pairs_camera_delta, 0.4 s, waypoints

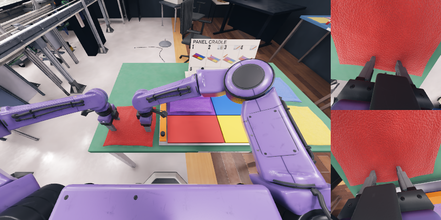R -90 81 613, 0 58 81, 3 -81 58, 58. L -280 77 616, 0 58 81, -2 81 -58, 58. Base. Head 0 54. Camera 561, 0 -58 -81

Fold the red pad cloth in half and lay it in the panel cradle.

R: position x=+0 y=+2 z=+3 rotation rx=-0.1 ry=+0.0 rz=-0.1 grip=-6 | L: position x=+0 y=+2 z=+3 rotation rx=-0.2 ry=+0.1 rz=-0.1 grip=-6 | base forward=+0 left=+0 turn_left=+0.0
